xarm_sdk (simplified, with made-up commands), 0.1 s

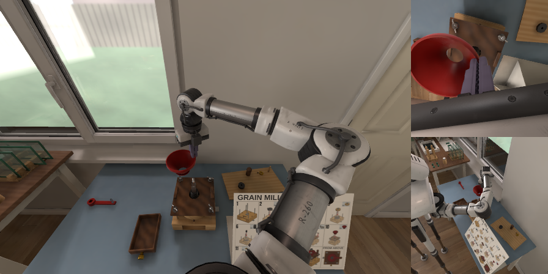R 661 139 325, 1 0 -100, 60 -80 0, 2. Base. Camera 256 16 724, 79 15 -60, 18 -98 0
arm.set_servo_cartesian([661.2, 139.4, 325.2, 179.8, -0.3, 37.2])
arm.set_gripper_position(15)
base.move(0.0, 0.0, 0.0)

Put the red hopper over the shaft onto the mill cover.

arm.set_servo_cartesian([645.4, 104.8, 350.2, 180.5, -0.1, 39.2])
arm.set_gripper_position(2)
base.move(-0.1, 0.2, 0.0)
